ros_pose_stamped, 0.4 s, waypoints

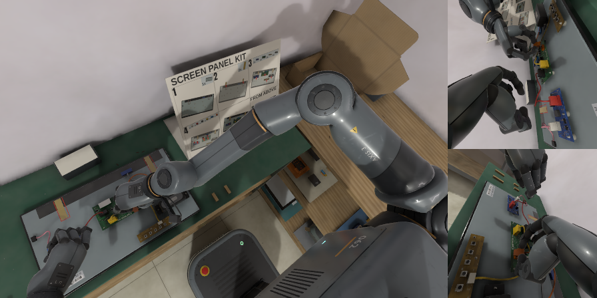R 462 240 45, 4 8 -100, 40 91 9, 4, tips 16 30 108, 25 56 110, 6 44 65, -13 42 58. L 457 403 97, 73 19 -66, -41 89 -19, 12, tips 17 -26 108, 26 -67 109, 6 -43 75, -13 -40 67. Base. Camera 280 196 733, 27 -38 -89, -54 -82 18
right_pose: {position: {x: 0.4622, y: 0.2401, z: 0.0455}, orientation: {x: 0.204, y: 0.978, z: 0.044, w: 0.014}}
right_gripper: {position: 0.0035}
right_thumb: {thumb_x: 0.0165, thumb_y: 0.0300, thumb_z: 0.1080}
right_index: {index_x: 0.0247, index_y: 0.0555, index_z: 0.1101}
right_middle: {middle_x: 0.0056, middle_y: 0.0445, middle_z: 0.0653}
right_ring: {ring_x: -0.0135, ring_y: 0.0421, ring_z: 0.0581}
left_pose: {position: {x: 0.4573, y: 0.4028, z: 0.0974}, orientation: {x: -0.235, y: 0.880, z: 0.001, w: 0.413}}
left_gripper: {position: 0.0122}
left_thumb: {thumb_x: 0.0168, thumb_y: -0.0263, thumb_z: 0.1077}
left_index: {index_x: 0.0257, index_y: -0.0665, index_z: 0.1092}
left_middle: {middle_x: 0.0056, middle_y: -0.0434, middle_z: 0.0748}
left_ring: {ring_x: -0.0131, ring_y: -0.0400, ring_z: 0.0666}
base: {forward: 0.0000, left: 0.0000, turn_left: 0.000}

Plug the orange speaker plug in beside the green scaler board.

right_pose: {position: {x: 0.4646, y: 0.2415, z: 0.0490}, orientation: {x: 0.179, y: 0.969, z: 0.054, w: 0.164}}
right_gripper: {position: 0.0000}
right_thumb: {thumb_x: 0.0177, thumb_y: 0.0357, thumb_z: 0.1061}
right_index: {index_x: 0.0237, index_y: 0.0497, index_z: 0.1063}
right_middle: {middle_x: 0.0056, middle_y: 0.0443, middle_z: 0.0649}
right_ring: {ring_x: -0.0133, ring_y: 0.0421, ring_z: 0.0579}
left_pose: {position: {x: 0.4571, y: 0.4027, z: 0.0975}, orientation: {x: -0.235, y: 0.880, z: 0.000, w: 0.413}}
left_gripper: {position: 0.0125}
left_thumb: {thumb_x: 0.0169, thumb_y: -0.0263, thumb_z: 0.1077}
left_index: {index_x: 0.0260, index_y: -0.0667, index_z: 0.1097}
left_middle: {middle_x: 0.0056, middle_y: -0.0435, middle_z: 0.0746}
left_ring: {ring_x: -0.0132, ring_y: -0.0402, ring_z: 0.0664}
